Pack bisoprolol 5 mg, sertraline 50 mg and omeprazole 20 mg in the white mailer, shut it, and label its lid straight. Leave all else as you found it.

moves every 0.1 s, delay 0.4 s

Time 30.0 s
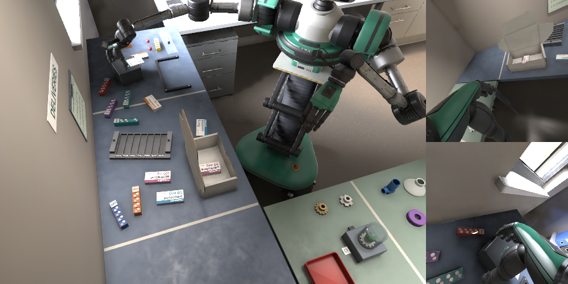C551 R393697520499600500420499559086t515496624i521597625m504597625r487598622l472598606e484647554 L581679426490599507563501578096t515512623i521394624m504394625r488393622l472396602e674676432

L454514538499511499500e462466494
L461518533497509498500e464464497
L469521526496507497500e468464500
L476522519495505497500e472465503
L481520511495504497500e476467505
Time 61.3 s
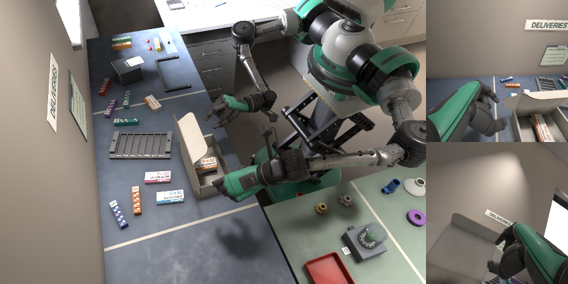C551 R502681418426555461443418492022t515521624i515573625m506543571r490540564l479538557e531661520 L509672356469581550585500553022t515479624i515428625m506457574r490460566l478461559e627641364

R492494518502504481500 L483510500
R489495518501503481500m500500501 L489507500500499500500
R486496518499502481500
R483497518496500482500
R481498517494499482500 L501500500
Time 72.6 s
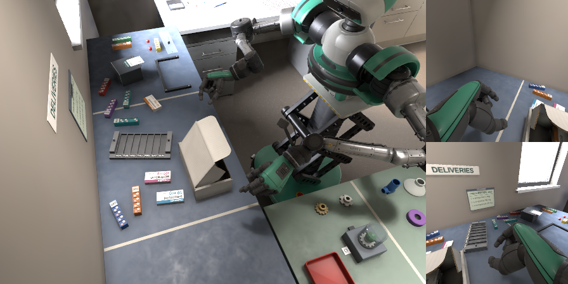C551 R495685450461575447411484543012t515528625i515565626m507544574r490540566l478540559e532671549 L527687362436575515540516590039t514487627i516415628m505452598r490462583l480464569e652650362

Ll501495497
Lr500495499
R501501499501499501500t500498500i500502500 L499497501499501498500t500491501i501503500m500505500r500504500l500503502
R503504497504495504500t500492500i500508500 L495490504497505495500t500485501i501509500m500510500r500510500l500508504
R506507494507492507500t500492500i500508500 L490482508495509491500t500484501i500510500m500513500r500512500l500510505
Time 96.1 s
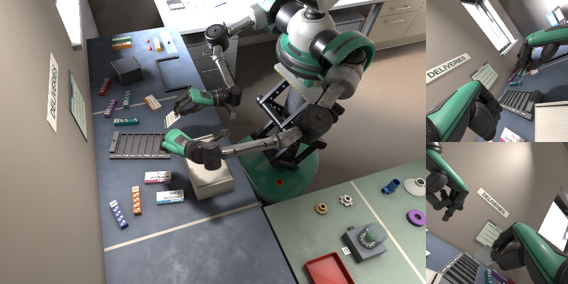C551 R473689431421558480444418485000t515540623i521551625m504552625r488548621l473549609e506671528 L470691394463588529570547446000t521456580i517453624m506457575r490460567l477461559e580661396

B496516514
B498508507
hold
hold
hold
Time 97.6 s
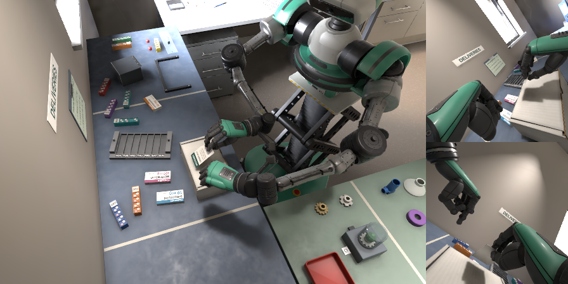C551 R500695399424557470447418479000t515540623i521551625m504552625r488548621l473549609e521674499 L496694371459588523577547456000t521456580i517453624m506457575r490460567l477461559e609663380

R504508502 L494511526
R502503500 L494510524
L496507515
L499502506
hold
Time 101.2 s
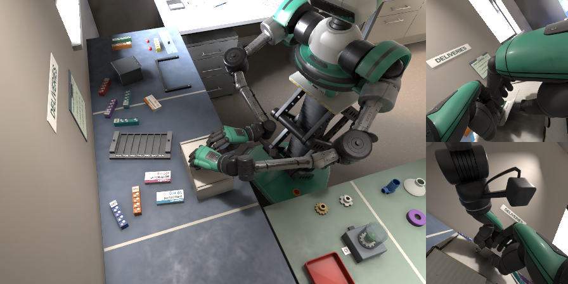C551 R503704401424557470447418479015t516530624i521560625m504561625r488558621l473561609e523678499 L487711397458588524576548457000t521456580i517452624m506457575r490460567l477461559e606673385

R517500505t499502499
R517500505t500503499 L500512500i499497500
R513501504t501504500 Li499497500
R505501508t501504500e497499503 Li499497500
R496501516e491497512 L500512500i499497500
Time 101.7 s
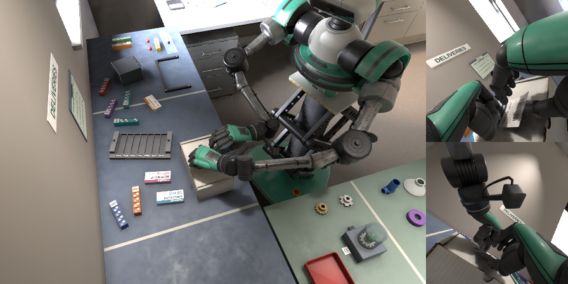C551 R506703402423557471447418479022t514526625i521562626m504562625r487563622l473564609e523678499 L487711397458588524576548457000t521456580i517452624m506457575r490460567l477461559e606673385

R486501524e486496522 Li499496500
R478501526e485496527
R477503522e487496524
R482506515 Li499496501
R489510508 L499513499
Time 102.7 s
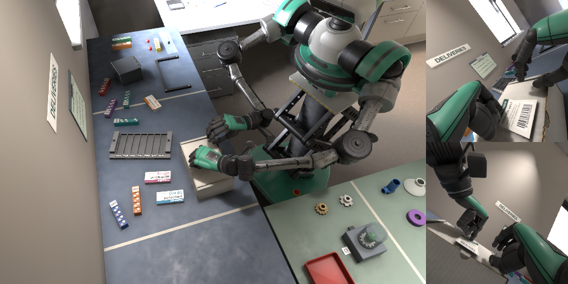C551 R502706417424557470447418479016t515531624i521562626m504562625r487563622l473564609e517678512 L487711397458588524576548457000t521456580i517450625m506457575r490460567l477461559e606673385

L499513500
Rt500498501 L497511499
Rt500497501 L493507498
L489505496
L487505495i499494501
Rt500496501 L490505496i498492502
hold
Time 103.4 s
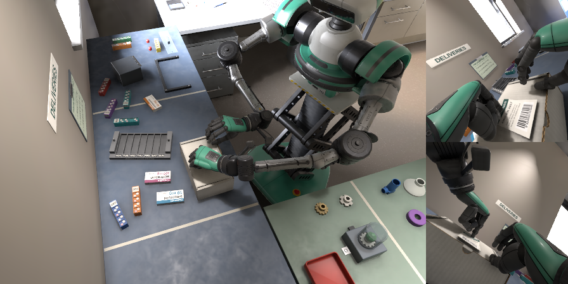C551 R502708417424557471447418479014t515533624i521562626m504562625r487563622l473564609e517679512 L487711397458588524576548457000t521456580i517450625m506457575r490460567l477461559e606673385

Rt500495501 L499504499
L503503501i499494501
L507503503
Rt500494501 L512503505
L516503506
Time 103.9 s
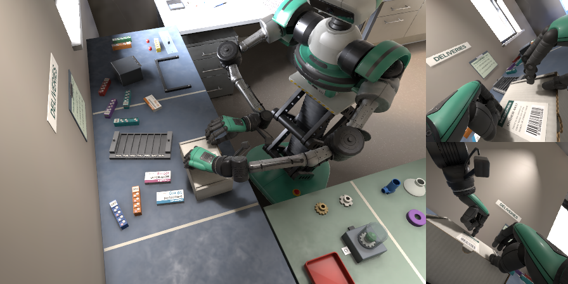C551 R502708417424557471447418479014t515533624i521562626m504562625r487563622l473564609e517679512 L483711396459588524577547457000t521456580i517450625m506457575r490460567l477461559e601672388

L519503506i500499500
Rt500493501 L519503507
R499502500 L519503507i500500499
L519503507
L519503507i500500499
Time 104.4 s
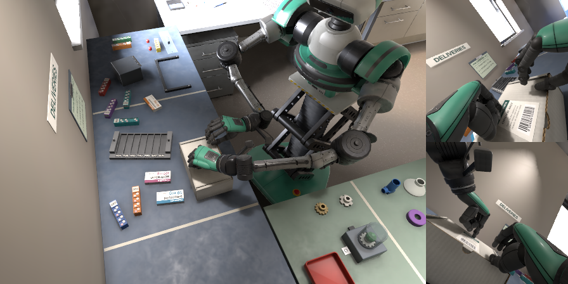C551 R502708417424558471446418479014t515533624i521562626m504562625r487563622l473564609e517679512 L487711397459588523577547457000t521456580i516446626m506457575r490460567l477461559e607673384

Rt500493501 L518503507
L517503506
Rt500492501 L515503505
L512503504
L507503503
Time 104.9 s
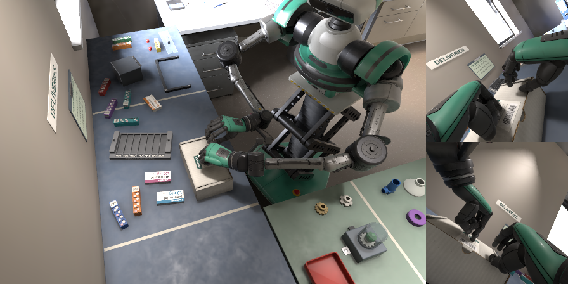C551 R502708417424557471446418479015t515532624i521562626m504562625r487563622l473564609e517679512 L497711401459588523577547457000t521456580i517449625m506457575r490460567l477461559e617673379

Rt500492501
hold
hold
Rt500492501 L502490499
R500501500 L504478496
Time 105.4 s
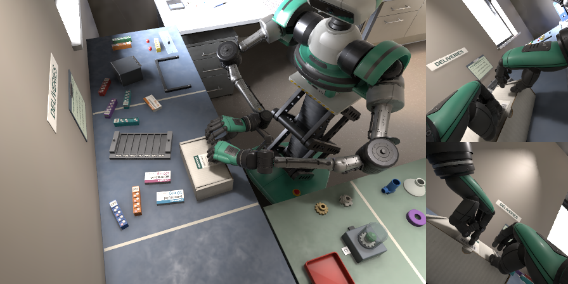C551 R502708417424557471446418479015t515532624i521562626m504562625r487563622l473564609e517679512 L503711403459588523577547457000t521456580i517450625m506457575r490460567l477461559e623673377

R500491500 L511469484i500499500
R500480503t500492502 L519469473i500499500
R500471513t500497501e490486512 L525470464i500500501e524485491
R499469525t500505500e487483522 L527471462500500500500i500499500
R498469535t500507499e487483531 L528472460
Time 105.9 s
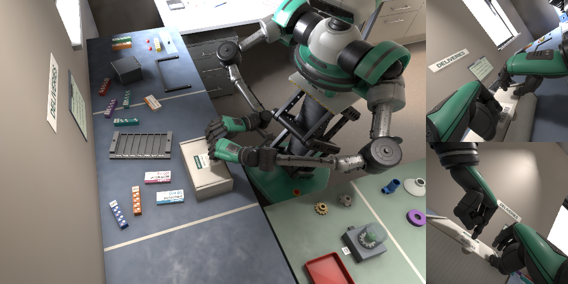C551 R502707417424558471446418479017t515531624i521562626m504562625r487563622l473564609e517679512 L504706402459588523577547457000t521456580i517452625m506457575r490460567l477461559e624671376

R498471539e488485535 L527473461i500501500
R498472540e490485537 L524476466i500500501
R498473539e493485538 L519482472
R498475535e496486534 L511489483
R499480528e498489528
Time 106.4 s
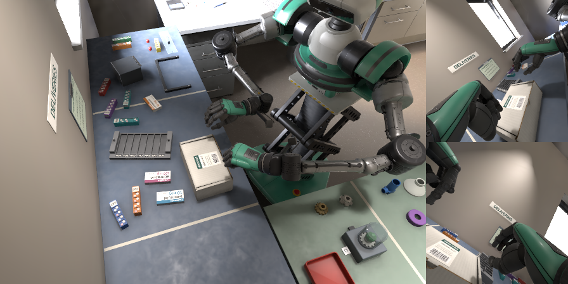C551 R501693428424558471446418479018t515530625i521562626m504562625r487563622l473564609e512672521 L517691383459588523577547457000t521456580i517452624m506457575r490460567l477461559e636664372

R499489517e499494516
hold
hold
hold
hold
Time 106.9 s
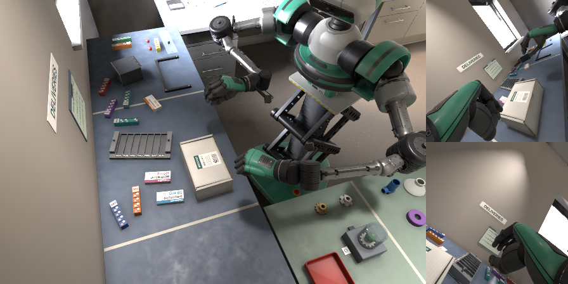C551 R500681445424557470447418479016t515531624i521562626m504562625r487563622l473564609e509665539 L524685374459588523577547457000t521456580i518453624m506457575r490460567l477461559e641661371

hold
hold
hold
hold
hold
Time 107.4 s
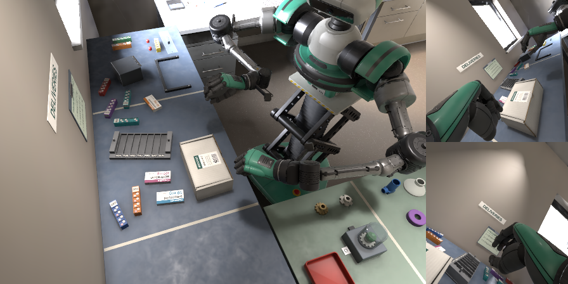C551 R500681446424557471447418479016t515531624i521562626m504562625r487563622l473564609e509665540 L524685374459588523577547457000t521456580i518453624m506457575r490460567l477461559e641661371

hold
hold
hold
hold
hold
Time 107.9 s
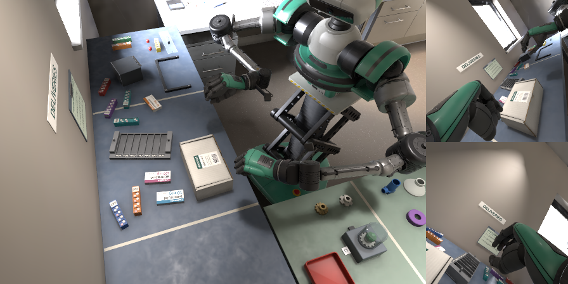C551 R500681446424557471447418479016t515531624i521562626m504562625r487563622l473564609e509665540 L524685374459588523577547457000t521456580i518453624m506457575r490460567l477461559e641661371

done
